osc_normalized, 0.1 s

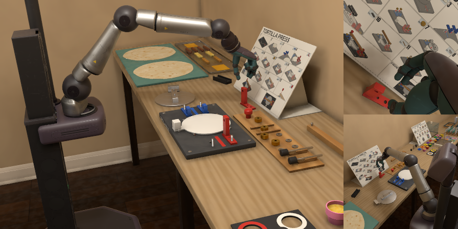R 718 -164 133, 0 0 -100, 99 13 0, 34, tips 16 22 124, 23 71 126, 6 71 125, -10 40 66, -22 39 60. Base. Camera 34 -1705 682, 22 90 -39, 96 -26 -7

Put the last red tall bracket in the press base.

[0.017, 0.035, -0.062, 0.001, 0.001, 0.014, 0.28, 0.000, 0.000, 0.000, 0.000, 0.000, 0.000, 0.000, 0.000, 0.000, 0.000, 0.000, 0.000, 0.000, 0.000, 0.000, 0.000, 0.000, 0.000]
